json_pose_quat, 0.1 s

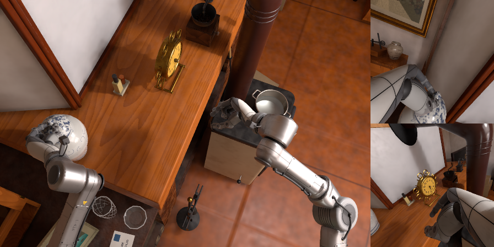R 571 315 1563, -37 65 -67, 90 42 -9, 13, tips 15 30 134, 17 71 135, 7 47 80, -11 44 71. L 340 766 1604, 77 29 -57, 35 -94 -1, 3, tips 17 -39 133, 17 -66 135, 7 -49 67, -11 -47 60. Camera 129 243 2596, 35 14 -93, 38 -93 1
{"right": {"position": [0.571, 0.315, 1.563], "rotation": [0.364, -0.505, -0.760, -0.185], "gripper": 0.013, "thumb": [0.015, 0.030, 0.134], "index": [0.017, 0.071, 0.135], "middle": [0.007, 0.047, 0.080], "ring": [-0.011, 0.044, 0.071]}, "left": {"position": [0.340, 0.766, 1.604], "rotation": [0.085, -0.872, -0.155, -0.456], "gripper": 0.003, "thumb": [0.017, -0.039, 0.133], "index": [0.017, -0.066, 0.135], "middle": [0.007, -0.049, 0.067], "ring": [-0.011, -0.047, 0.060]}}

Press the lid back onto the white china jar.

{"right": {"position": [0.571, 0.316, 1.563], "index": [0.016, 0.070, 0.135], "middle": [0.007, 0.047, 0.079], "ring": [-0.011, 0.044, 0.070]}, "left": {"position": [0.341, 0.767, 1.598], "rotation": [0.082, -0.875, -0.155, -0.451], "gripper": 0.000, "thumb": [0.020, -0.077, 0.113], "index": [0.025, -0.026, 0.113], "ring": [-0.011, -0.047, 0.059]}}
